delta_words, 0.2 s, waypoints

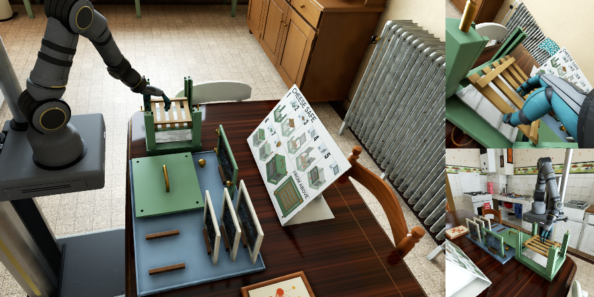R -190 759 1004, 6 100 -1, 98 -5 21, 52, tips 13 7 105, 17 72 106, 3 73 106. Base. Camera 889, 6 69 72, 100 -8 0

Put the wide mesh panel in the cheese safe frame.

R up 12 open 1t500499500i500500500m500500500
